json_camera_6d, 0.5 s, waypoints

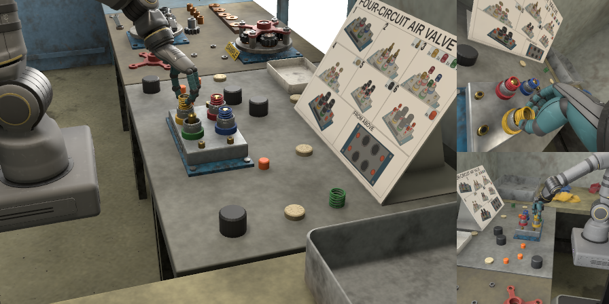R -95 -121 1166, 2 87 49, 75 31 -58, 22, tips 14 20 105, 20 55 105, 5 54 106. Base. Camera 562, -2 -87 -49
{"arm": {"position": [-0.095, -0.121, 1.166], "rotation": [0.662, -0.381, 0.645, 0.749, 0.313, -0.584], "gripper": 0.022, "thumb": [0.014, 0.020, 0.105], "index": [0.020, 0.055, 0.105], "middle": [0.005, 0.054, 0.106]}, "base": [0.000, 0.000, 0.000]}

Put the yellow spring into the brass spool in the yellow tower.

{"arm": {"position": [-0.094, -0.112, 1.170], "rotation": [0.761, -0.334, 0.556, 0.648, 0.362, -0.670], "gripper": 0.007, "thumb": [0.015, 0.033, 0.102], "index": [0.019, 0.049, 0.104], "middle": [0.005, 0.048, 0.104]}, "base": [0.000, 0.000, 0.000]}
